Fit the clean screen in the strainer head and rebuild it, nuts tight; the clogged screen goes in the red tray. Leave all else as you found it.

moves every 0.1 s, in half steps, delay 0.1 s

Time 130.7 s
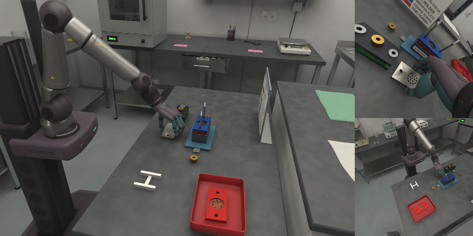C529 R496639473500600500598500479054t515511625i521581626m504580625r487579622l474582611e403528466

Rt500515498i500494499m500497499r500498500
Rt502531494i499487498m500493498r500497499l500501500
Rt503542489i499480496m500489498r500494499
Rt503539489i499479496
Rt503540488i499477495m501486497l500499500
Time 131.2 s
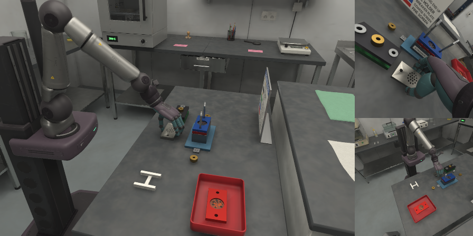C529 R495639473500600500598500479050t516514624i521579625m504579625r487578622l473589609e403528466

hold
Rt502539488i500477495l500499500
R498490498l500498500
R498470498
R498438498
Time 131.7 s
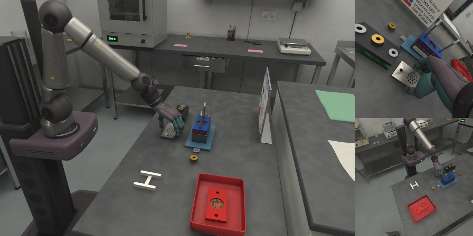C529 R495639473500600500598500479050t516514624i521579625m504579625r487578622l473586609e402528466

R500400498l500499500
R498370500
R498354502
R504350500t501540488l500499500
R516352498
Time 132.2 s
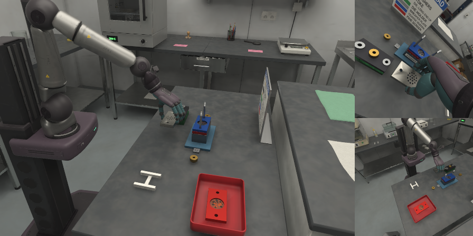C529 R496621473500600499598500478050t516514624i521579625m504579625r487578622l473585609e391526468

R543370488
R577398480
R606434469
R624464465
R620488466
